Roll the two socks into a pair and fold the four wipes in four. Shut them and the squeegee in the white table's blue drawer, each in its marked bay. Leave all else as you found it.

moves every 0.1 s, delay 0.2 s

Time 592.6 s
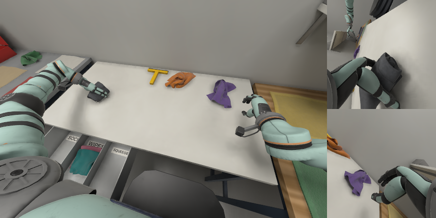C554 R578592312514585551523447582030t513518604i518561605m503561605e629559230 L396619365510596526407500537081t512514602i517408603m503407603e390561296 E515545

Lm500504502
Lt500498501i500501500m500499500
Lt500494502i500503501m500501500
Lt500489503i500506502m500503500
Lt500485503i500509503m500506501
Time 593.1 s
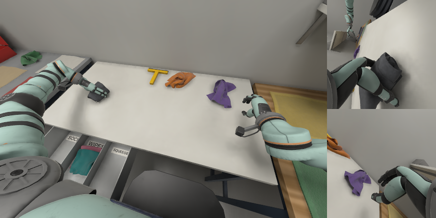C554 R578592312514585551523447582030t513518604i518561605m503561605e629559230 L396619365510596526407500537081t512510603i517412604m503409605e390561296 E515545

Lt500486502i500510502m500507501
hold
Lt500494500i500505500m500504500
Lt500496500i500503500m500503500
Lt500496499i500503500m500503500
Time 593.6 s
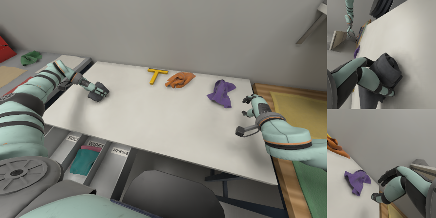C554 R578592312514585551523447582030t513518604i518561605m503561605e629559230 L396619365510596526407500537059t513492607i517424607m503417606e390561296 E515545

Li500503500m500503500
Lt500497499
Lt500497499i500504499m500504500
Lt501496499i500505499m500504500
Lt501494499i500506499m500506500
Lt501491498i500509499m500509499
Lt500492498i500509499m500509499
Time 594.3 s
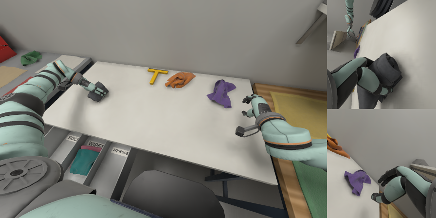C554 R578592312514585551523447582030t513518604i518561605m503561605e629559230 L396619365510596526407500537046t513486605i517430606m504424605e390561296 E515545

Lt500495499m500508500
Lm500506500
Lt499500500
hold
Lt500501500m500502500
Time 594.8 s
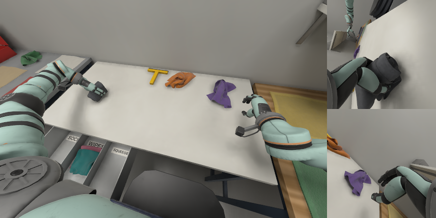C554 R578592312514585551523447582030t513518604i518561605m503561605e629559230 L396619365510596526407500537029t513479604i517439605m504435605e390561296 E515545

Lm500501500
Lt500501500
Li501500500
hold
Lt500501500
L501496498
L500490498
L499483497
L499476496
L499473496
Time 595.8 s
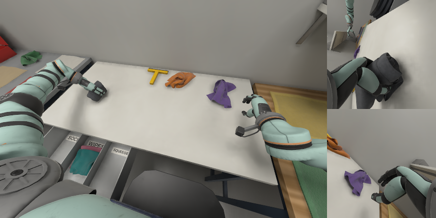C554 R578592312514585551523447582030t513518604i518561605m503561605e629559230 L396617364510596526407500537032t513482604i518439605m504437605e389561296 E515545

L499472496
L499472496
L499472496
L499475496
L500481497
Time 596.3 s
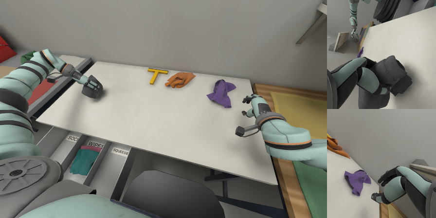C554 R578592312514585551523447582030t513518604i518561605m503561605e629559230 L395604363510596526407500537031t513482604i518439605m504437605e386554293 E515545

L500488497
L500494498
hold
hold
hold
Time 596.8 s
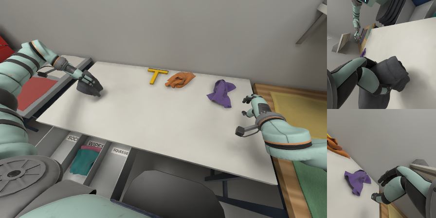C554 R578592313514585551523447582030t513518604i518561605m503561605e629559230 L394596363510596526407500537031t513482604i518439605m504437605e384549292 E515545

hold
hold
hold
hold
hold
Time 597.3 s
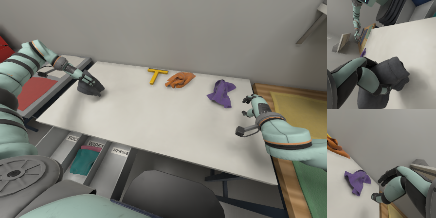C554 R578592312514585551523447582030t513518604i518561605m503561605e629559230 L394596363510596526407500537031t513482604i518439605m504437605e384549292 E515545

hold
hold
hold
hold
hold
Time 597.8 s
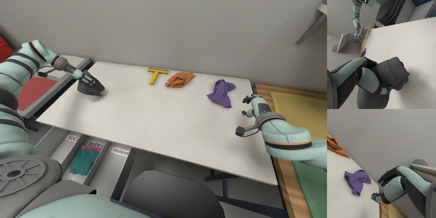C554 R578592312514585551523447582030t513518604i518561605m503561605e629559230 L395596363510596526407500537031t513482604i518439605m504437605e384549292 E515545

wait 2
L500498497
L496496490500499501500
L492493482501499502500
L487491474502499503500
L483490467501499503500
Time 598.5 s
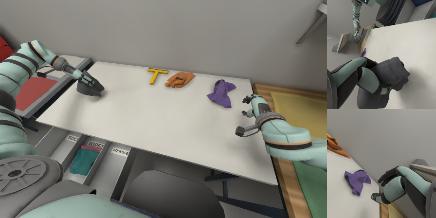C555 R578592312514585551523447582030t513518604i518561605m503561605e629559230 L394595361510596526407500536031t513482604i518439605m504437605e383549290 E515545

L482491465501499503500
L482493466501499504500
L482494466501499504500
L483495467501499503500
L483496467501500503500
